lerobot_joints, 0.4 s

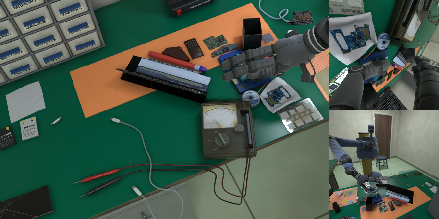R joints 40 108 -61 90 -25 30 59, 611 -905 794, 67 22 -71, 54 52 66, 65, tips 0 3 167, 15 90 178, -15 90 178. Torso joints 462. Camera 457 -245 1724, 30 -44 -85, -91 -40 -11
{"j1.pos": 39.7, "j2.pos": 107.7, "j3.pos": -61.0, "j4.pos": 90.0, "j5.pos": -25.0, "j6.pos": 29.9, "j7.pos": 58.6, "grip.pos": 42, "thumb_x.pos": 0.0, "thumb_y.pos": 3.2, "thumb_z.pos": 167.1, "index_x.pos": 15.2, "index_y.pos": 90.2, "index_z.pos": 178.2, "middle_x.pos": -15.2, "middle_y.pos": 90.2, "middle_z.pos": 178.2, "t1.pos": 461.6}

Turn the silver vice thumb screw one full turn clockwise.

{"j1.pos": 39.9, "j2.pos": 108.1, "j3.pos": -62.6, "j4.pos": 89.0, "j5.pos": -23.8, "j6.pos": 31.3, "j7.pos": 58.3, "grip.pos": 51, "thumb_x.pos": 0.0, "thumb_y.pos": -9.6, "thumb_z.pos": 174.3, "index_x.pos": 15.2, "index_y.pos": 90.1, "index_z.pos": 178.2, "middle_x.pos": -15.2, "middle_y.pos": 90.1, "middle_z.pos": 178.2, "t1.pos": 461.1}
